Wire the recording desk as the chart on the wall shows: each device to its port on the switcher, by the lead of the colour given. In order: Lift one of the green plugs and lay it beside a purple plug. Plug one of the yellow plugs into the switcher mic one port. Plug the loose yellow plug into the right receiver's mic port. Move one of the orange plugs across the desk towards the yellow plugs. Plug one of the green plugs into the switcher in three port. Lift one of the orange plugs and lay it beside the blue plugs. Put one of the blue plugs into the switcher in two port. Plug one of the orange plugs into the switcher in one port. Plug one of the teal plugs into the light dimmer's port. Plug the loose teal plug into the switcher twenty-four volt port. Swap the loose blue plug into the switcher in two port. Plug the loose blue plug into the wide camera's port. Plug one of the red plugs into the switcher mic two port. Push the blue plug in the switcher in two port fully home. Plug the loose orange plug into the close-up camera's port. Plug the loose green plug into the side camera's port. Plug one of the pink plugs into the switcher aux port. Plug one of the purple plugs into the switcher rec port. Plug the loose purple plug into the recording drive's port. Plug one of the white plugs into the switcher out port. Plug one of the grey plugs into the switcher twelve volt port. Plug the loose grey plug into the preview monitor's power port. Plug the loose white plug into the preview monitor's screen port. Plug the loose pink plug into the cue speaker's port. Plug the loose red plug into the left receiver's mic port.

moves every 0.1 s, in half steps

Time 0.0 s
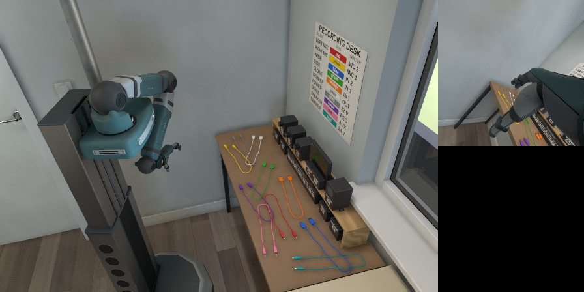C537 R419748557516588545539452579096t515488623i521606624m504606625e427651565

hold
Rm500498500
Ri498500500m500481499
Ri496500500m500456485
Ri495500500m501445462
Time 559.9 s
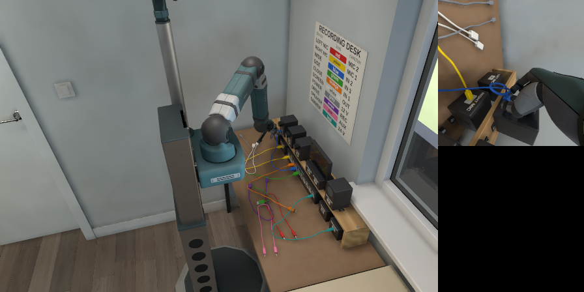C537 R557771630571567520474499596005t518535623i517563626m507545563e520647573

hold
hold
hold
R502502499499498498500
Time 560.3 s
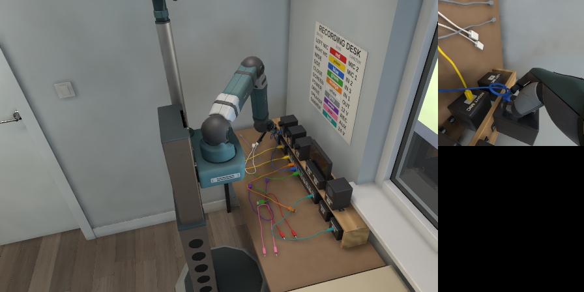C537 R557771630571567520474499596005t518534624i517563626m507545563e520647573

R504502499494492490500
R508502500488486481500
R513502499485484476500
R515502499485482474500
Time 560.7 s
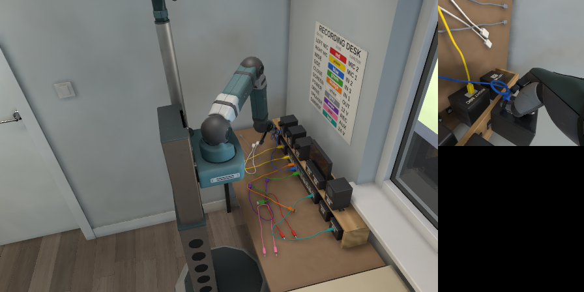C537 R558771630578559523464511593004t520535623i517563626m507545563e520648573

R518502500485482474500
R521502499487484476500
R523500499493492484500
R520500501499500496500
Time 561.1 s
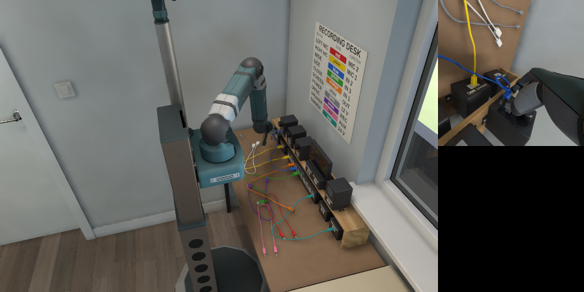C537 R558771630582550526458523588003t523537623i517565626m507545563e519649574

R516500502506508510500
R510500502512516519500
R505500503515520524500
R501500502515520526500
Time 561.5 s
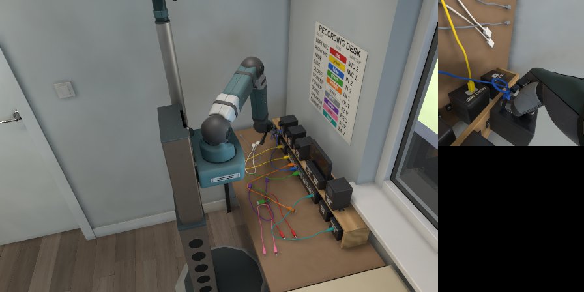C537 R558771630577560522465510593004t521537623i517565626m507545563e520648573

R503500503515520524500
R503500503512516521500
R503502503508510512500
R504502501503504505500
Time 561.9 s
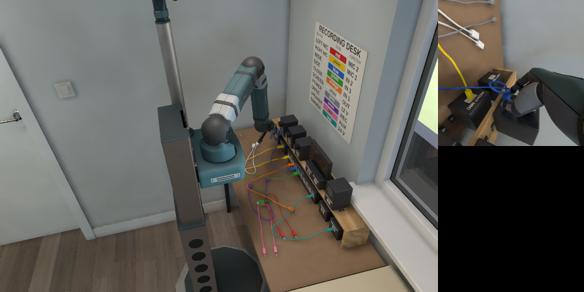C537 R558771630571567520474500596004t519536623i517564626m507545563e520647573

hold
hold
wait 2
R503502503
R506502501494494490500
